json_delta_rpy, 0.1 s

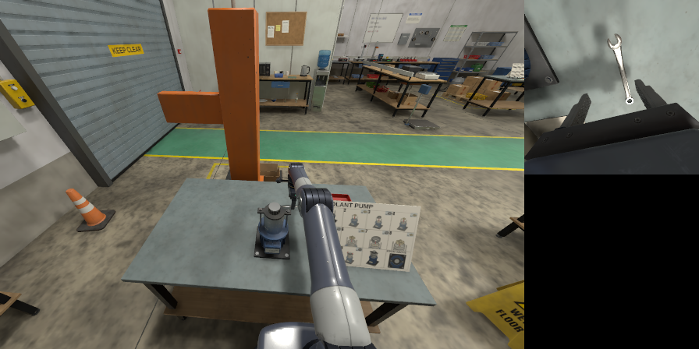R 738 44 842, 0 0 -100, 100 8 0, 84. Base. Camera 29 160 1580, 79 6 -61, 8 -100 0

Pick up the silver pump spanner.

{"arm": {"position": {"x": 0.1, "y": -1.5, "z": -12.7}, "rotation": {"roll": -0.1, "pitch": 0.1, "yaw": -0.4}, "grip": 0.80}}
